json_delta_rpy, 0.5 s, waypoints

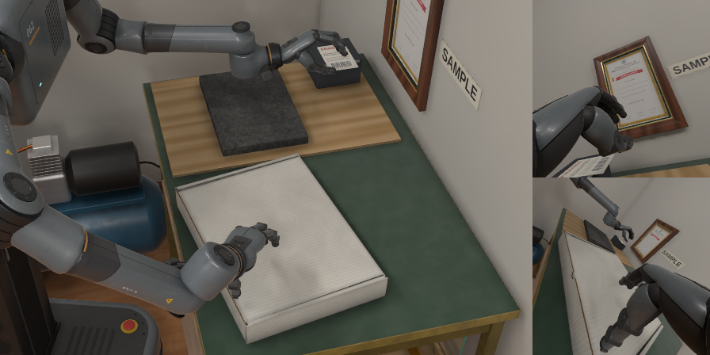R 528 -243 948, 15 27 -95, 27 91 30, 96, tips 17 -12 122, 28 101 125, 6 105 125, -18 105 121. L 677 389 996, 86 4 -50, -44 -41 -80, 34, tips 17 -21 123, 26 -72 125, 6 -72 125, -15 -72 121. Camera 650 -1255 2077, -6 74 -67, 100 9 0

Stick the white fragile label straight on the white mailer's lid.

{"right": {"position": {"x": 24.0, "y": -16.4, "z": -4.5}, "rotation": {"roll": -2.4, "pitch": 3.1, "yaw": 5.6}, "thumb": {"thumb_x": 0.1, "thumb_y": -0.1, "thumb_z": 0.3}, "index": {"index_x": 0.3, "index_y": 4.1, "index_z": -1.9}, "middle": {"middle_x": 0.0, "middle_y": 0.2, "middle_z": 0.0}, "ring": {"ring_x": 0.0, "ring_y": 0.8, "ring_z": 0.0}}, "left": {"position": {"x": -62.1, "y": 53.4, "z": -25.2}, "rotation": {"roll": 0.4, "pitch": 6.0, "yaw": 15.6}, "thumb": {"thumb_x": -0.1, "thumb_y": 0.2, "thumb_z": 0.0}, "index": {"index_x": -0.2, "index_y": 0.0, "index_z": 0.0}, "middle": {"middle_x": 0.0, "middle_y": 0.4, "middle_z": -0.7}, "ring": {"ring_x": 0.2, "ring_y": 0.0, "ring_z": 0.0}}}
